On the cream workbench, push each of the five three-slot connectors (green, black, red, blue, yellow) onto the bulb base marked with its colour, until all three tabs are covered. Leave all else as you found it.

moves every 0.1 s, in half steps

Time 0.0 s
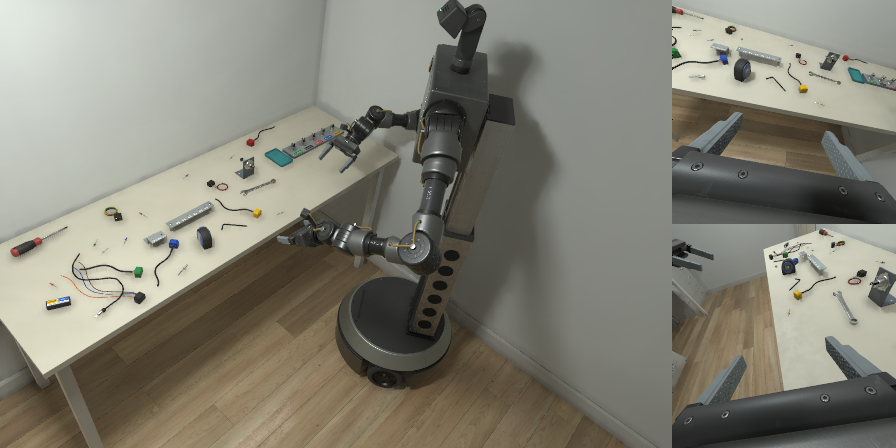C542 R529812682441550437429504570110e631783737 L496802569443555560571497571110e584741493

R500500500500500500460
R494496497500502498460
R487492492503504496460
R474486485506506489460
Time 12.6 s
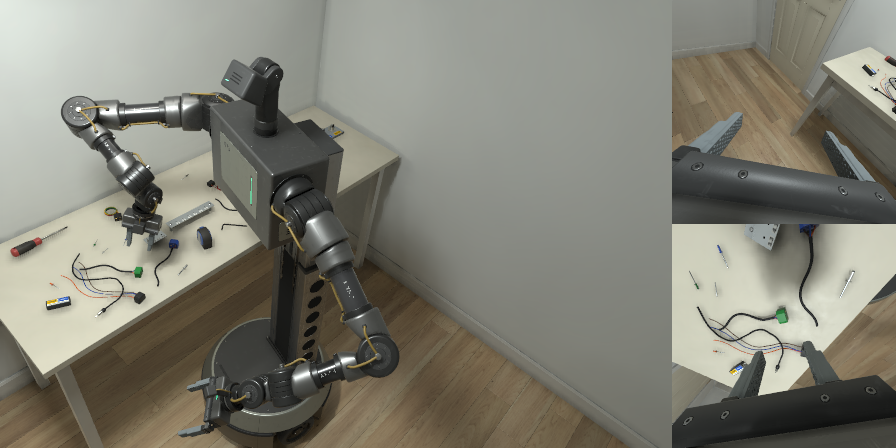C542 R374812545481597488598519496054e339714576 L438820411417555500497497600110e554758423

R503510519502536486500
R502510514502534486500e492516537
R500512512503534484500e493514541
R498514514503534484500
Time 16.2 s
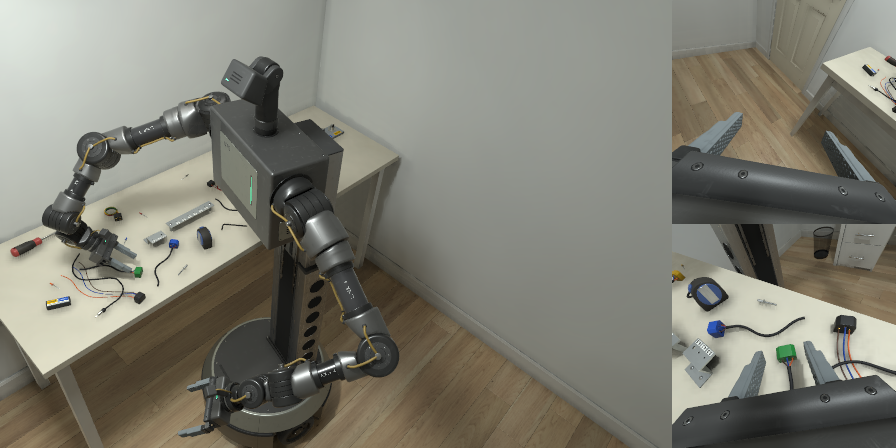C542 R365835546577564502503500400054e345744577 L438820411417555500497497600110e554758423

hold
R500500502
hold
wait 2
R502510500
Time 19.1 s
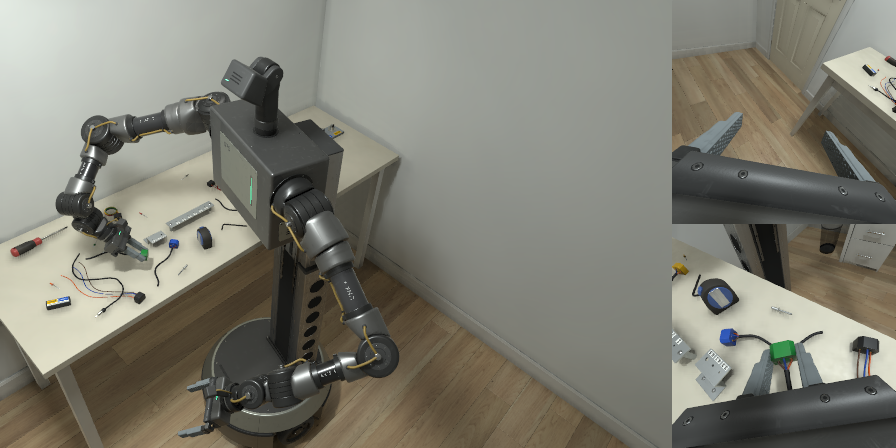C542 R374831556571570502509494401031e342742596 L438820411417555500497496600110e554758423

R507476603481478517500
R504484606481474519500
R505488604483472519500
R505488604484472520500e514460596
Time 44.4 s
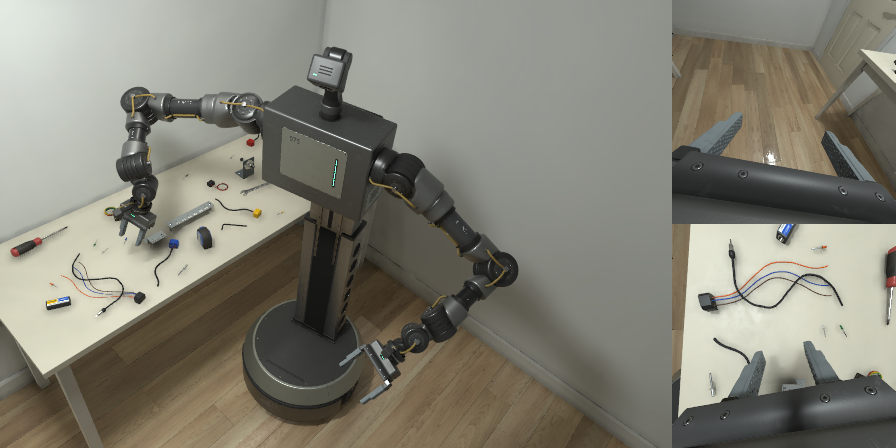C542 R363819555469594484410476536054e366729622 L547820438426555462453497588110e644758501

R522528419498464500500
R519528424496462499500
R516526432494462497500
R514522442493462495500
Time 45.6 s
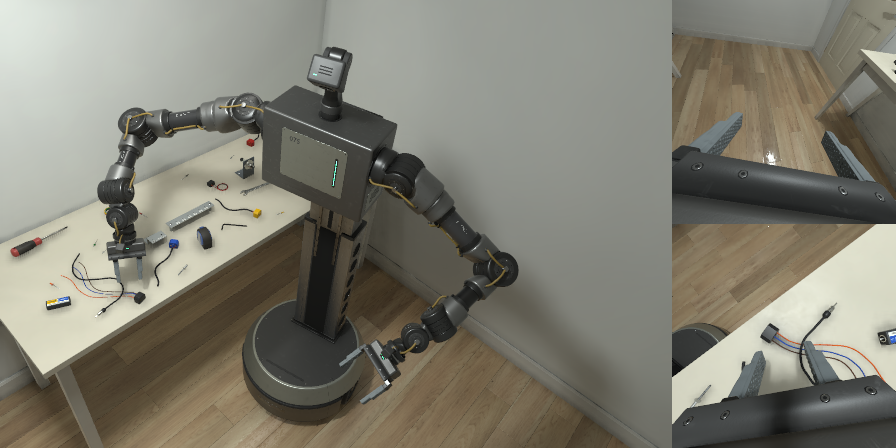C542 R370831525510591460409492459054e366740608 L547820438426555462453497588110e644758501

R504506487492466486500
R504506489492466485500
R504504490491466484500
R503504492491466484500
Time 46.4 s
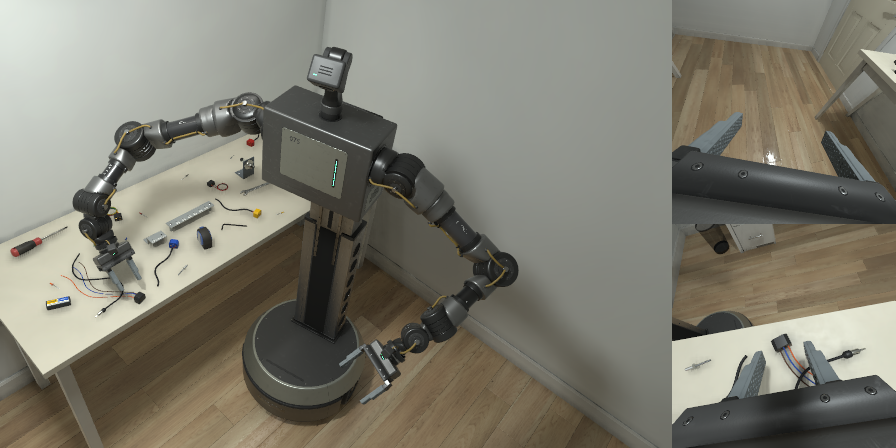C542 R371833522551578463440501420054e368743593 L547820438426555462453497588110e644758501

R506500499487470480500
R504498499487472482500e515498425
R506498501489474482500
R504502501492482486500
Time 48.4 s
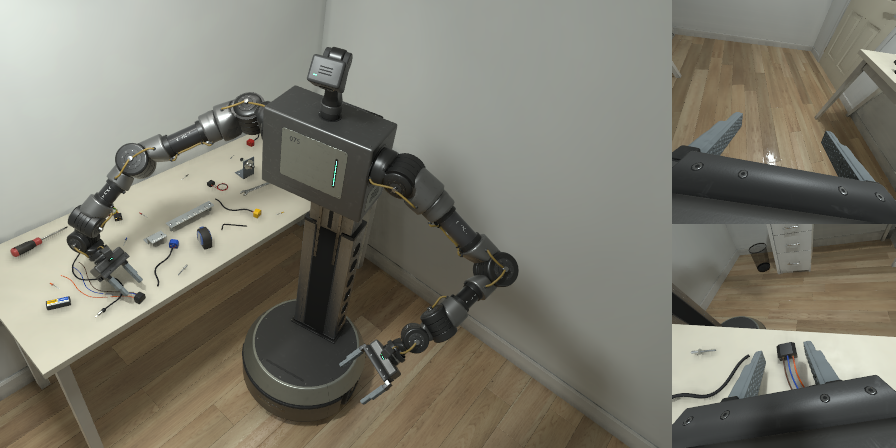C542 R374836521570564469460500408054e374747572 L547820438426555462453497588110e644758501

R514536492e515526494
R516544489
R517540493500502500500
R511528494
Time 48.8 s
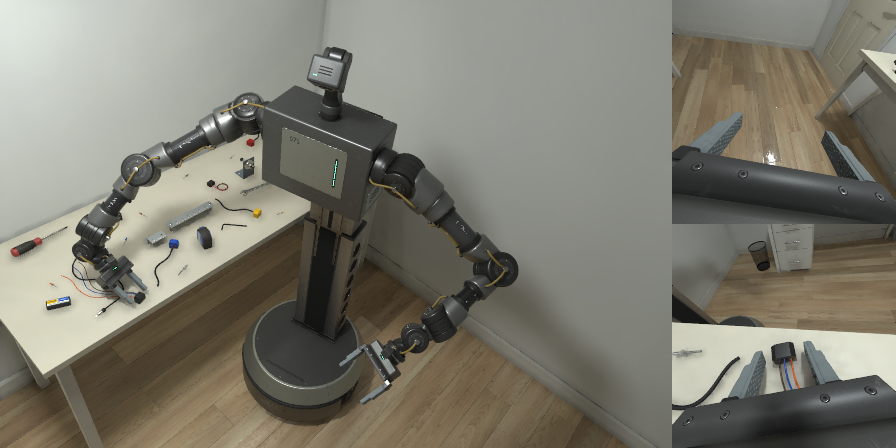C542 R377844519570564469460500409054e378753569 L547820438426555462453497588110e645758501

R506514499
R502504498
hold
R500500500500500500460
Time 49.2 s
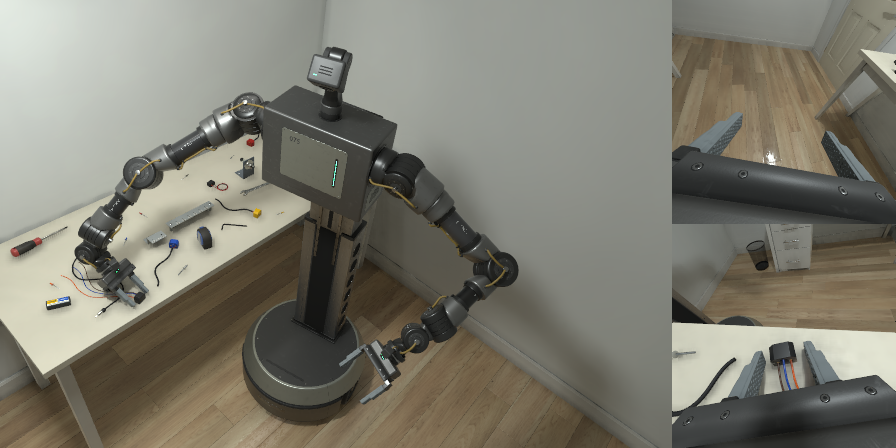C542 R378846519570564468459500409054e379755569 L547820438426555462453497588110e644758501

R500500500500500500460
R500500502500500500460
R500500502500500500460
R500500500500500500463
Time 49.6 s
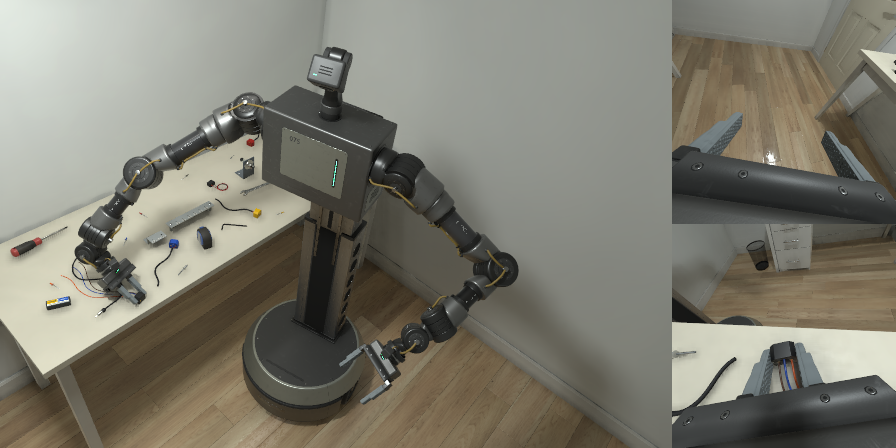C542 R378846519570564468459500409031e379755569 L547820438426555462453497588110e644758501

hold
hold
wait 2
R509494495e486484512
R524488490e476472520
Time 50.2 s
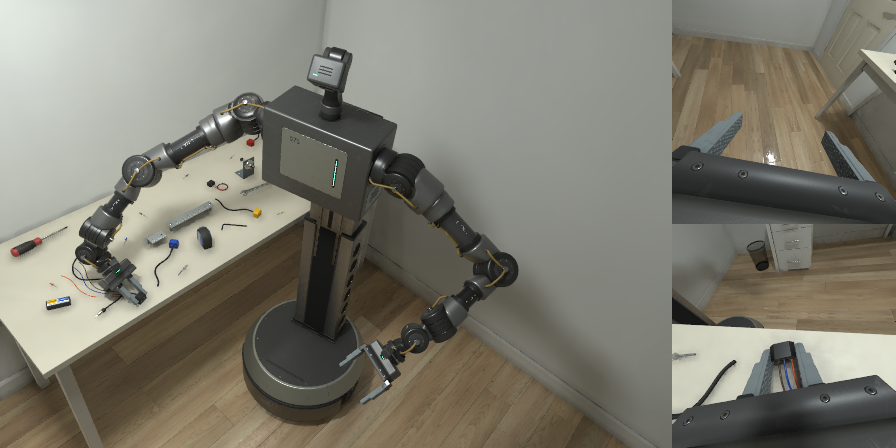C542 R379845518570564469459500409031e378754570 L547820438426555462453497588110e644758501

R544474481e469456527
R561458474
R572442470502504500500
R574428468506510499500
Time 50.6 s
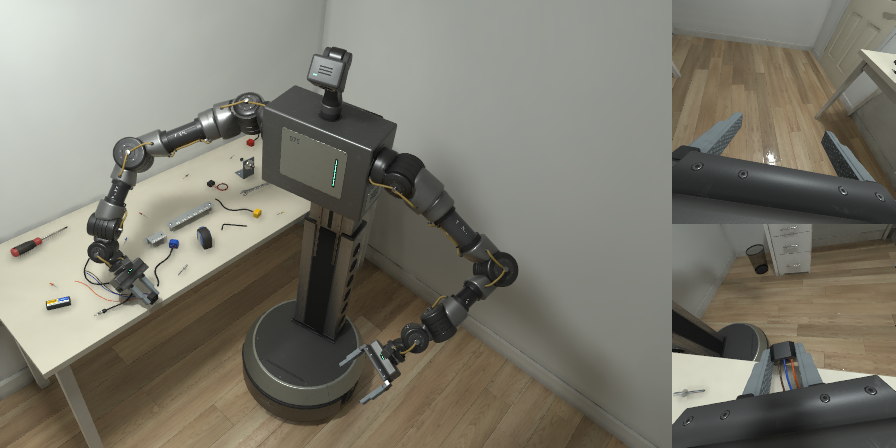C542 R392836512569565468457501410031e371743576 L547820438426555462453497588110e644758501

R568418469509516497500
R564410470511520498500
R557408473512522498500
R555404475515524496500e486468534
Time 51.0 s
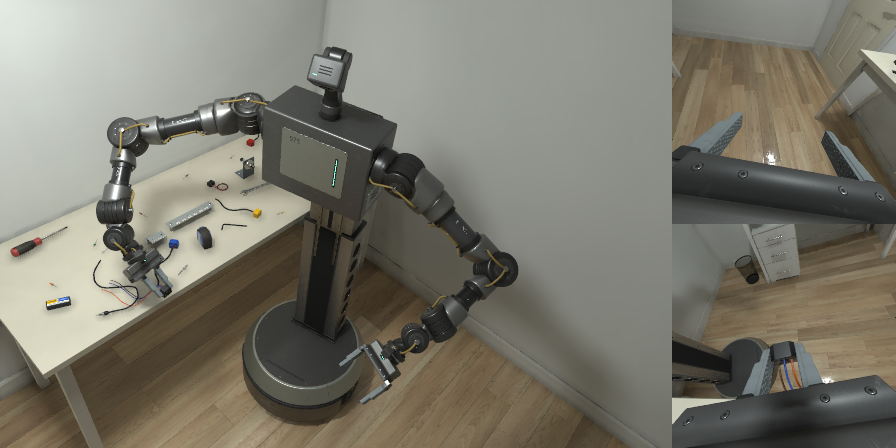C542 R405817506564567463444509418031e366733584 L547820438426555462453497588110e644758501

R553404474513526494500e489472529
R551404476513528494500
R549402476513528494500
R548402478513528494500
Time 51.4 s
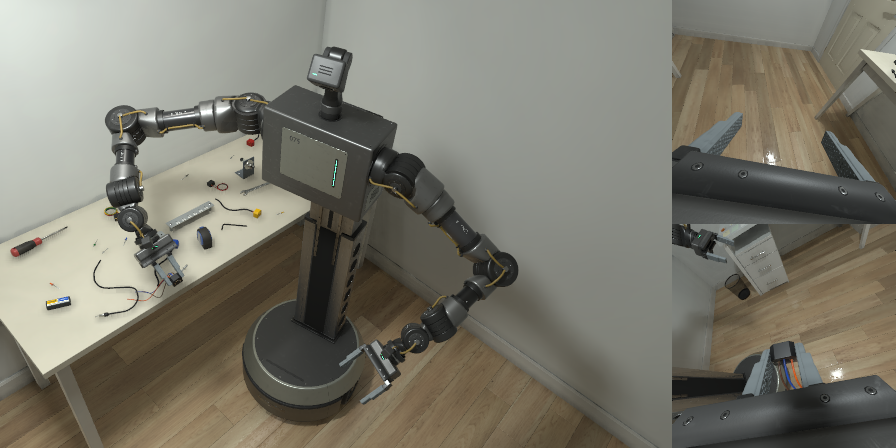C542 R416796501559569457428519433031e364727589 L547820438426555462453497588110e644758501

R548402478512528492500
R547398475512530492500
R544400477512532492500
R542404477511532494500e501452470
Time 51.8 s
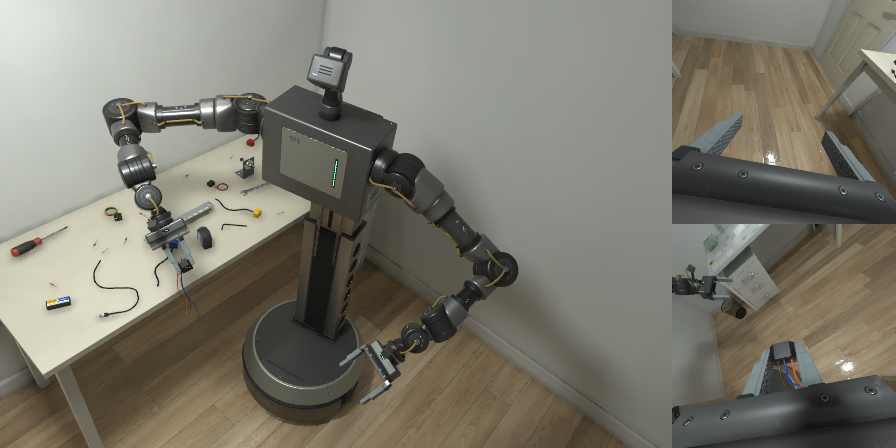C542 R426775496552569450416528453031e363720587 L547820438426555462453497588110e644758501

R537414476510532500500
R527428472510532510500
R511460473511526520500
R494486477511522528500
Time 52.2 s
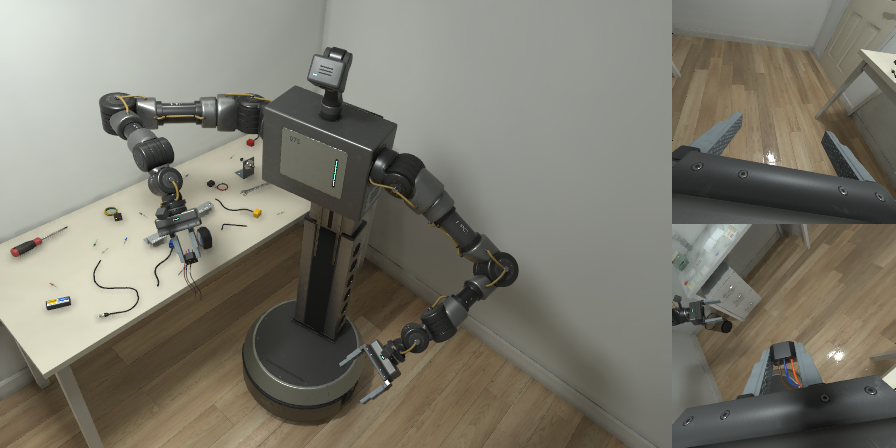C542 R430763490534577446406522473031e366708576 L547820438426555462453497588110e645758500

R483498479513522529500
R479500480515522529500
R481496481518524527500e548432419
R485492481520526524500e556428420
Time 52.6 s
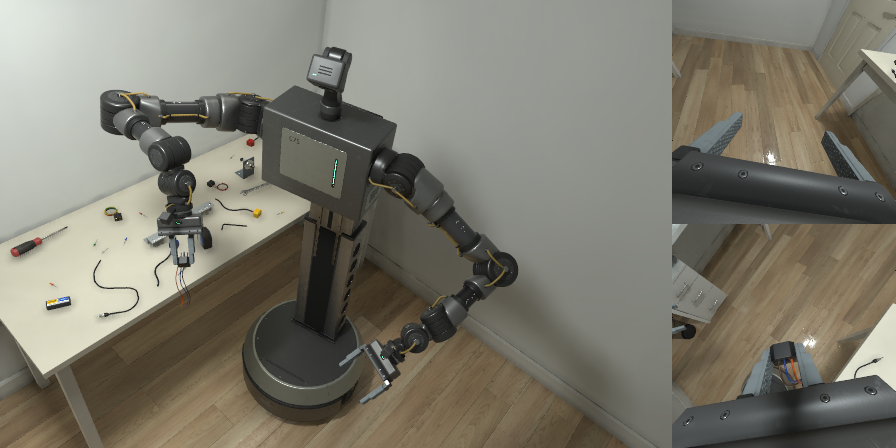C542 R426762486509587452401505491031e373696560 L546820438426555462453497588110e645758500

R491486482519528519500e557436428
R493482483518528515500e559436439
R494482487514524511500e548444457
R497482493509518508500e539454472
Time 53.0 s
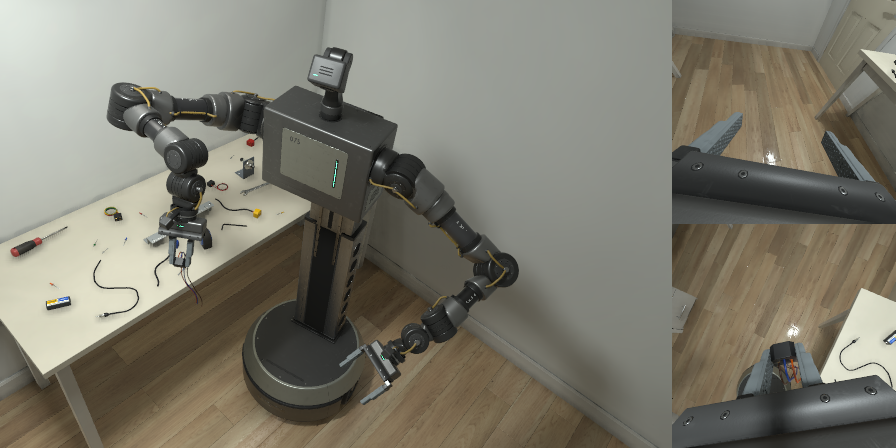C542 R425759482492592463401496510031e384683548 L547820438426555462453497588110e645758500

R498488498505510505500e527466484
R498494498502506502500e515476494
hold
hold
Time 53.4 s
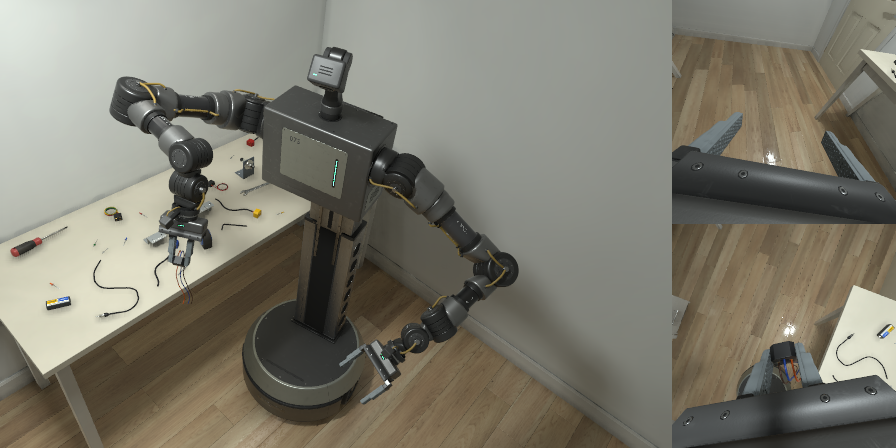C542 R424758482489593464401494514031e388678545 L547820438426555462453497588110e645758500

R500500500
hold
hold
B498500499
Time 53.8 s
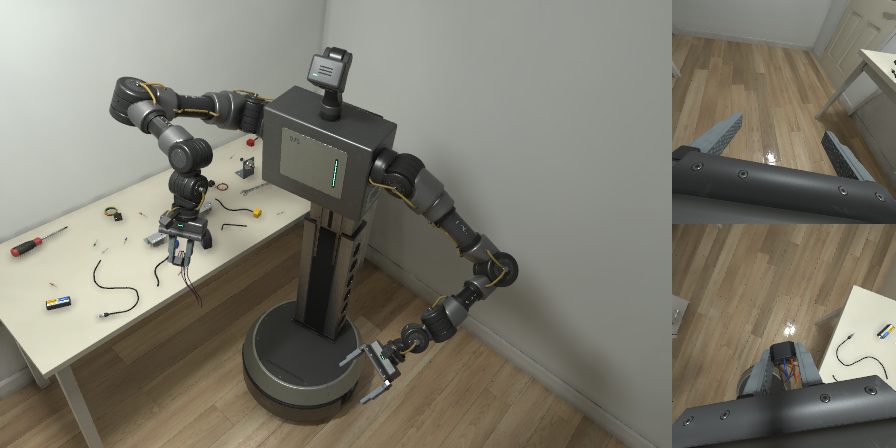C542 R424758482489593464401494514031e388678545 L547820438426555462453497588110e645758500

B492500494
B482500487
R501496506500500500500 B471501478
R502494511 L501494508 B460501470
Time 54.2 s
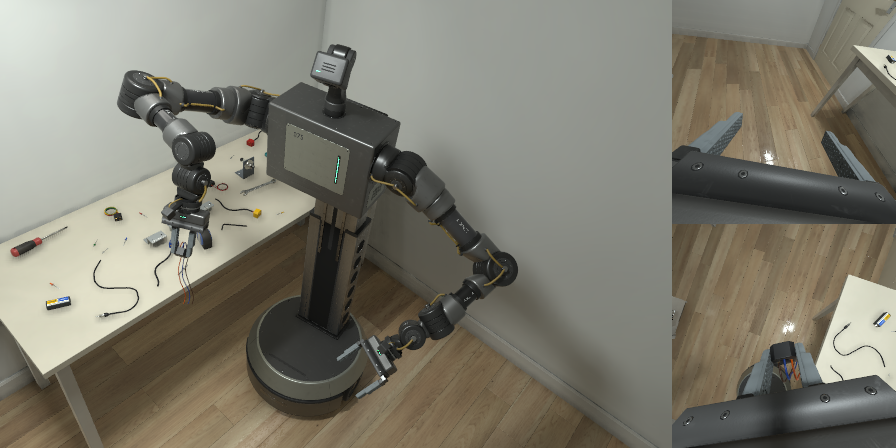C542 R424758494488593466402494519031e390678557 L543820445424556466457496590110e645758502

B451502465
R503496509 L501496506 B445502461
B439502456
R502500502 B435503453
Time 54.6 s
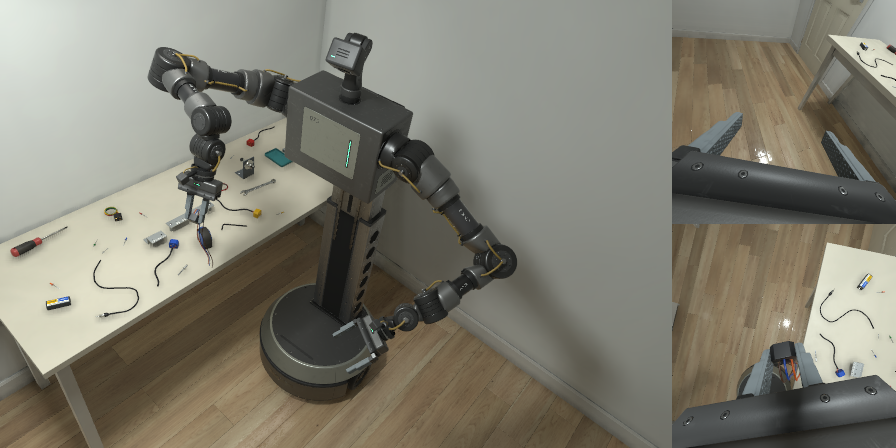C542 R426758529484593467405494530031e400678593 L539820465420555476469497595110e646758509

B433503451
B434503452
B436503455
B441502458
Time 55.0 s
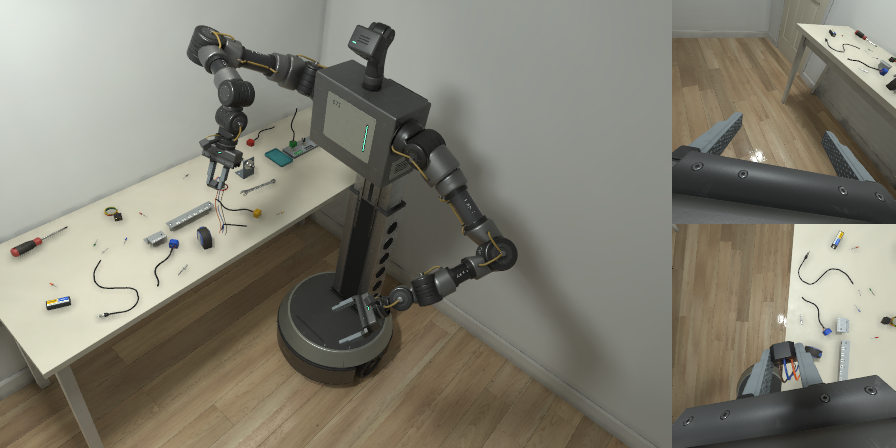C542 R435757569479593469410494544031e418678635 L537819488418555487483497598110e649758515

B446502462
B455502466
B464501473
R495502495 B473501483
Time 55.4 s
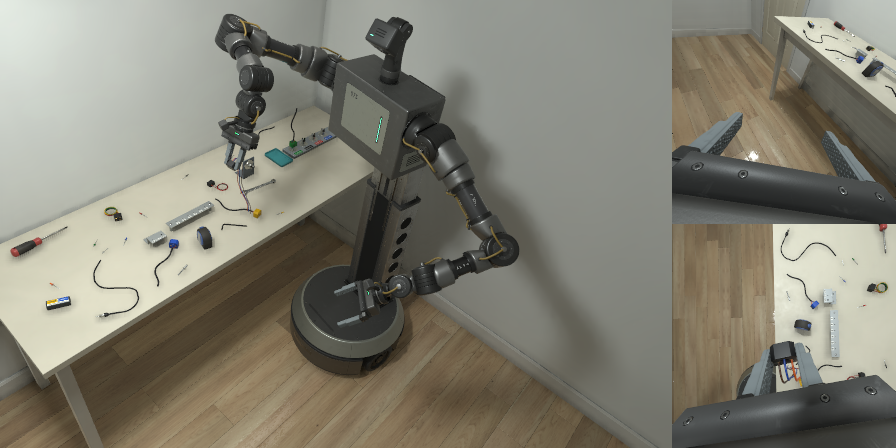C542 R443757593476593471415494552031e434678664 L537819503417555495492497600110e651758520

L499504496 B483501489
R499502494 B494501493
B500500488
B499501472
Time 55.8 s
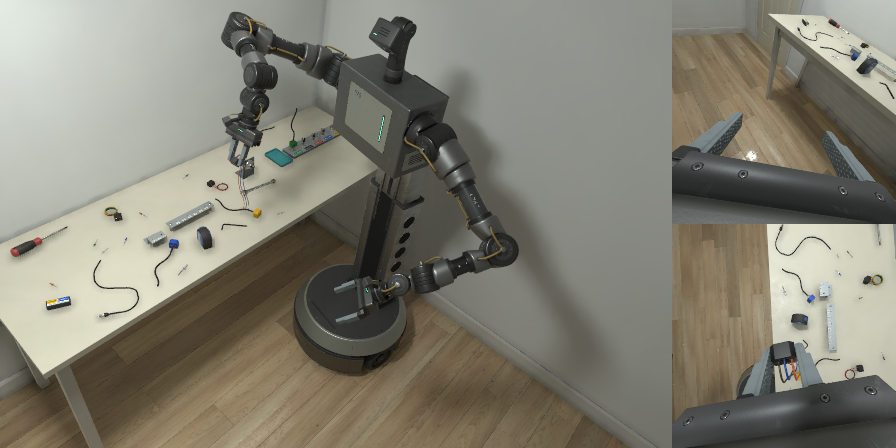C542 R444758598475593473417494555031e438678670 L534820506417555498496496600110e651758520

L494500501 B497501454
R498498510 B497501443
R500496512 B496501436
L500498502 B496501434
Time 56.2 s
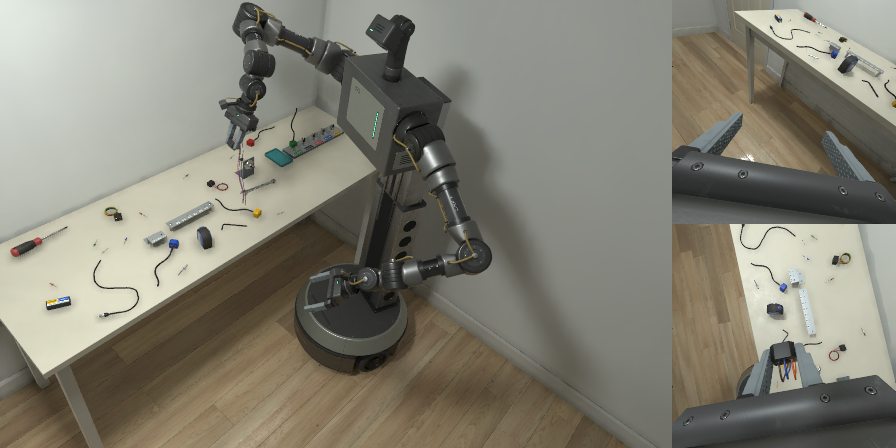C542 R438757625471593477428494569031e445678693 L510820517418555513514497599110e630759511

B496501439
B497501449
B498501462
R502500498 B499501478
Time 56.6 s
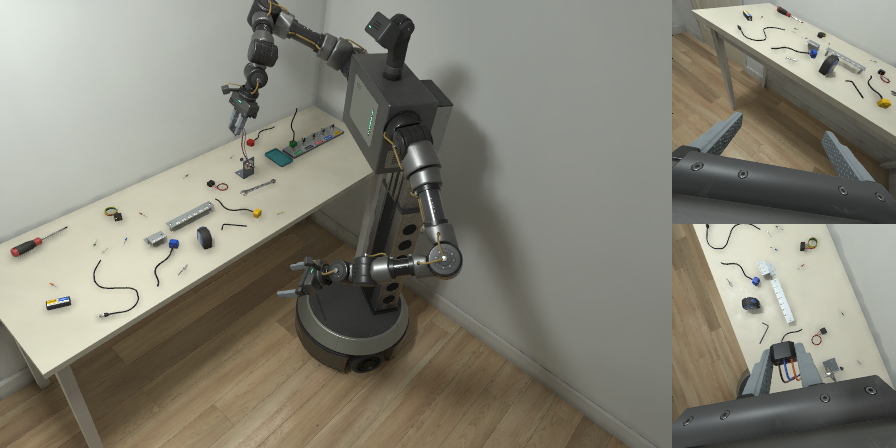C542 R437757645468593482438494579031e455678715 L493820528420555525527497596110e608759505

L504500499
R501500494
hold
hold
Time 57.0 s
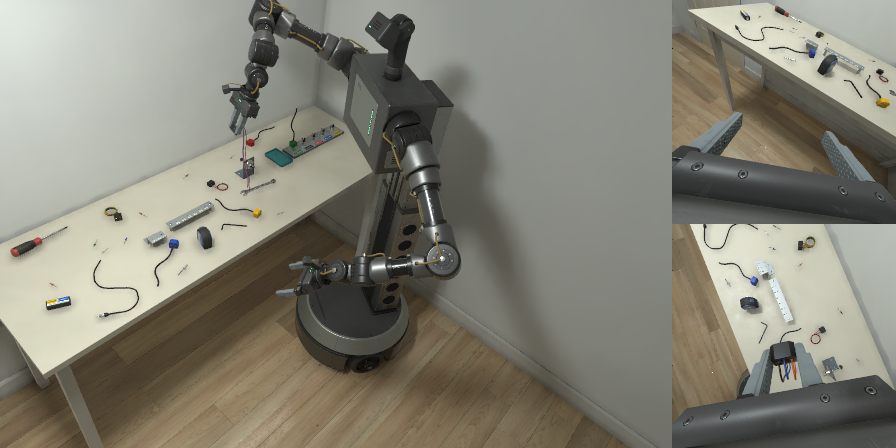C542 R437758645468593482439494579031e455678716 L493820528421555525528496596110e607758505

hold
hold
B500500500
hold
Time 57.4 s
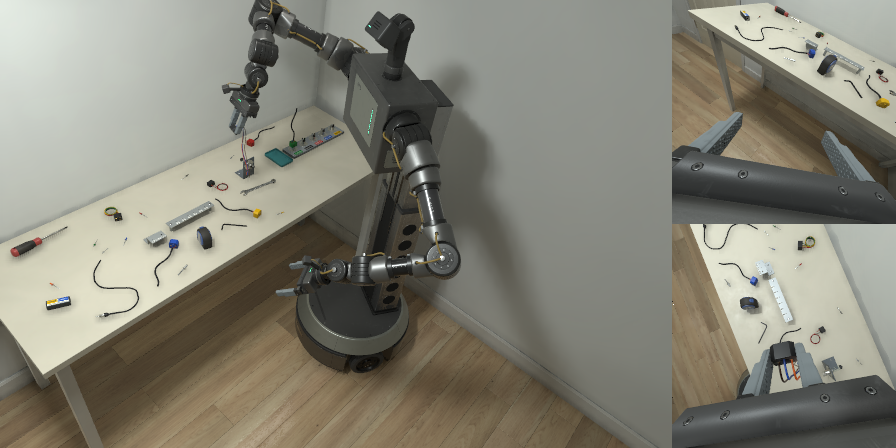C542 R437758646468593482439494579031e455678716 L493820529421555525528497596110e607758505

hold
hold
hold
hold
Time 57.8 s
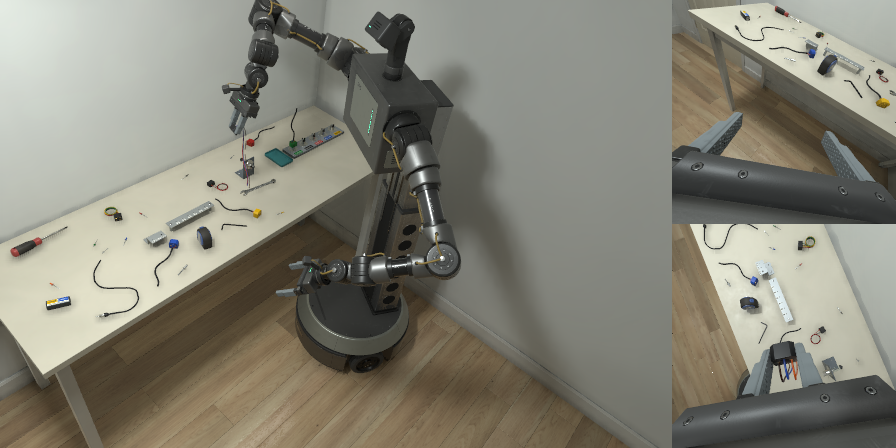C542 R437758645468593482439494579031e455678716 L493820529421555525528497596110e607758505

hold
hold
hold
hold
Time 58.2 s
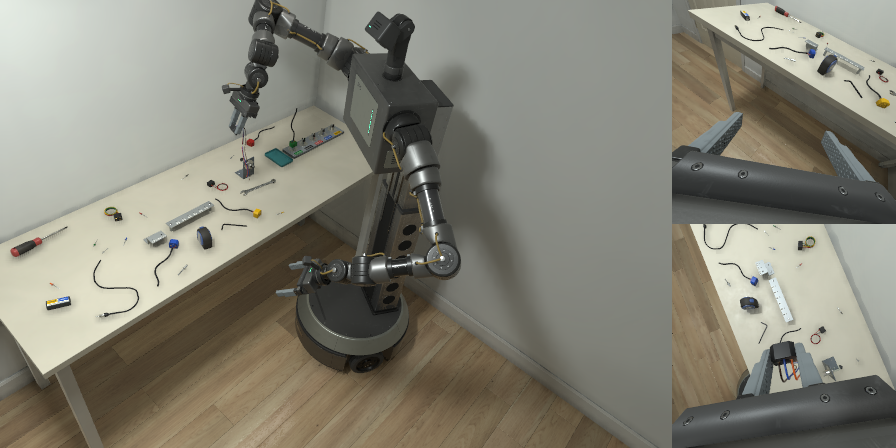C542 R437758645468593482439494579031e455678716 L493820529421555525528497596110e607758505

hold
hold
hold
hold
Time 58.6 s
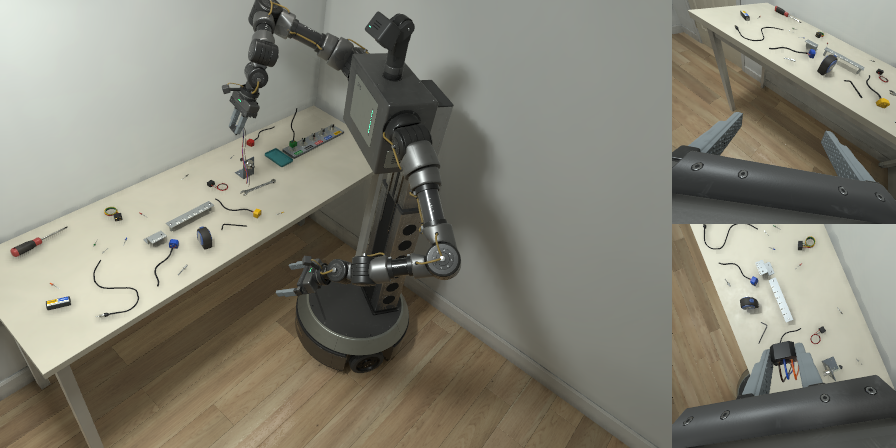C542 R437758645468593482439494579031e455678716 L493820529421555525528497596110e607758505

hold
hold
hold
hold
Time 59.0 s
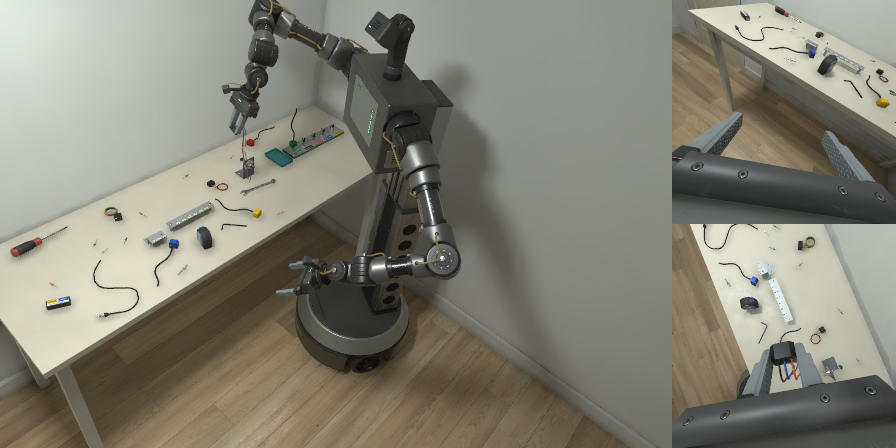C542 R437758645468593482439494579031e455678716 L493820529421555525528497596110e607758505

hold
hold
hold
hold
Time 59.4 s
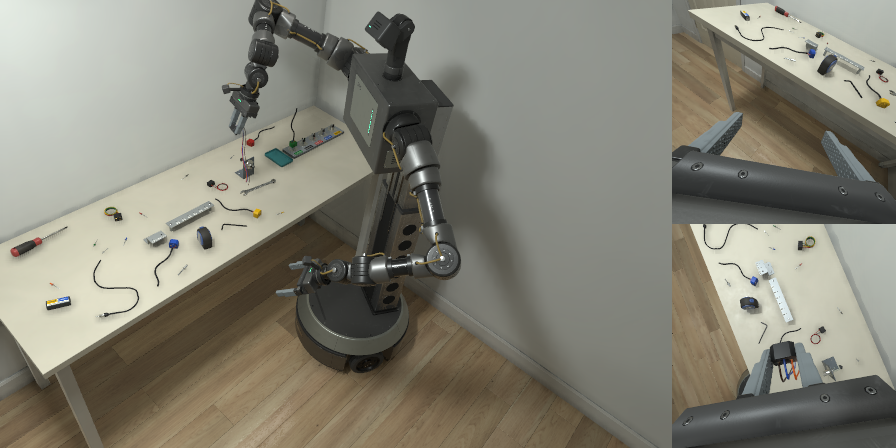C542 R437758645468593482439494579031e455678716 L493820529421555525528497596110e607758505

R508510503498500498500e501498504
R517524509497502493500e498508512
R530540525492506486500e494526535
R544552542487510480500e494542562
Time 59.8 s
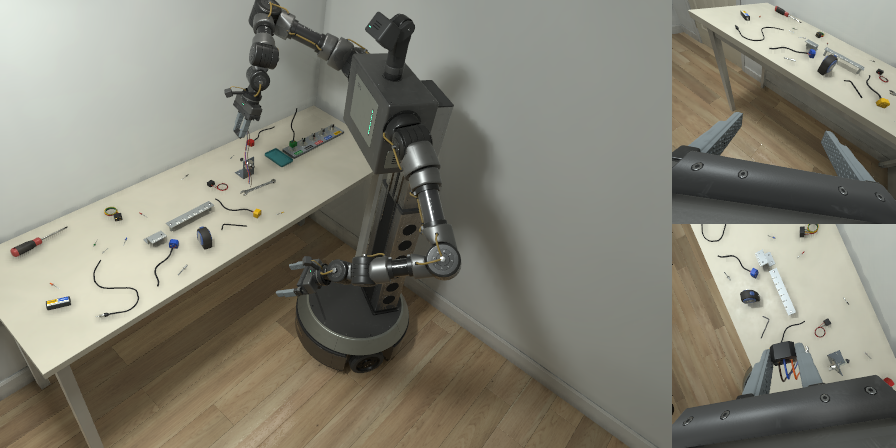C542 R442764648473594479441501581031e455680719 L493820528421555525528496596110e607758505

R552556562484514475500
R556552576482518473500
R559546585482524473500
R558536587484524473500
